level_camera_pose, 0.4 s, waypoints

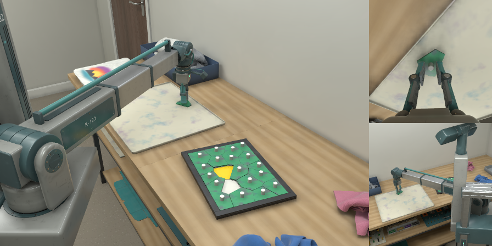R -23 712 1453, 0 100 0, -24 0 -97, 24. Base. Camera 743, -2 50 87, 100 3 0
R494678613500600500476500403024 B500500500

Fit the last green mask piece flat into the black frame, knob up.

R494679613500600500476500403000
